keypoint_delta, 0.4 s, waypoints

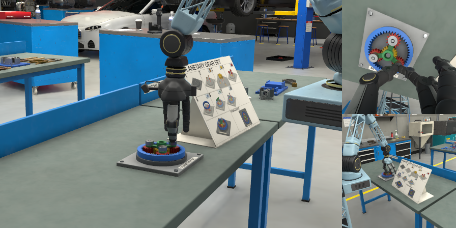R 18 407 1510, -1 100 0, 12 1 99, 0, tips 0 -14 176, 30 95 176, 0 5 177, -30 94 176. Camera 1351, 1 22 97, 100 -3 0

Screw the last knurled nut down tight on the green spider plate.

R502506497486500503514500500t500509496i500500500m500489496r500500500
